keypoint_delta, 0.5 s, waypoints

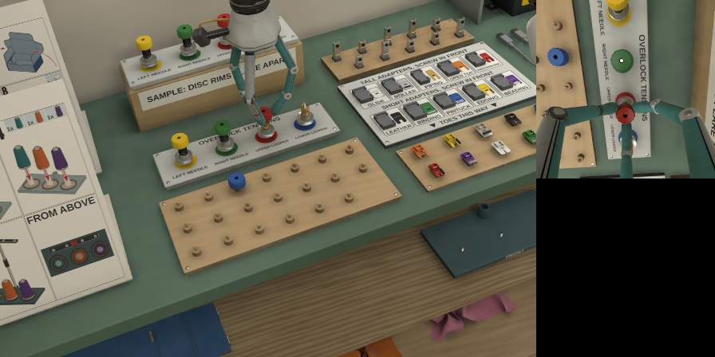R -68 677 849, 0 100 0, 22 0 97, 22, tips 0 -18 200, 15 8 200, -15 10 199. Base. Camera 732, -6 70 71, 100 9 0

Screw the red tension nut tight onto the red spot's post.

R500500500484500540517500462t500516494i481490492m517487493 B500500500
